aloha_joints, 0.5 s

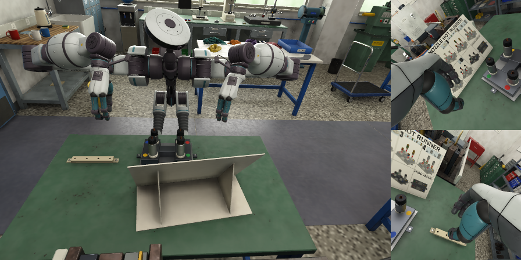R joints 151 64 -84 126 80 -91 66, 650 -242 243, 0 0 -100, 100 -9 0, 40, tips 21 28 154, 34 87 155, 9 88 154. L joints 150 67 -84 123 89 -78 38, 649 235 242, 0 0 -100, -94 34 0, 40, tips 22 -28 153, 34 -88 154, 9 -88 154. Torso joints 248. Base. Camera 1422 32 717, -81 9 -58, 7 100 6
[2.622, 1.172, -1.471, 2.143, 1.560, -1.356, 0.670, 0.33, 0.022, -0.028, 0.153, 0.034, -0.088, 0.154, 0.009, -0.088, 0.154, 2.638, 1.112, -1.471, 2.193, 1.393, -1.587, 1.150, 0.33, 0.021, 0.028, 0.154, 0.034, 0.087, 0.155, 0.009, 0.088, 0.154, 0.248, 0.000, 0.000, 0.000]

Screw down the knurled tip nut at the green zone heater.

done
